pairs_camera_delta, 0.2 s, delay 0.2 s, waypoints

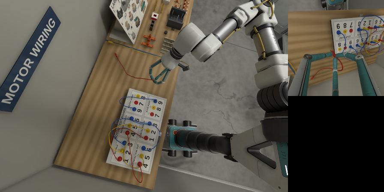R 54 -88 703, -38 42 82, -70 45 -56, 10, tips 0 -20 200, 7 1 196, -7 0 196. Base. Camera 847, 12 -24 -96

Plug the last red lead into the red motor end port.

position x=-39 y=+42 z=-20 rotation rx=-9.4 ry=-13.5 rz=-8.6 grip=-1 index index_x=-13 index_y=-1 index_z=-5 middle middle_x=+14 middle_y=-1 middle_z=-5 | base forward=+0 left=+0 turn_left=+0.0
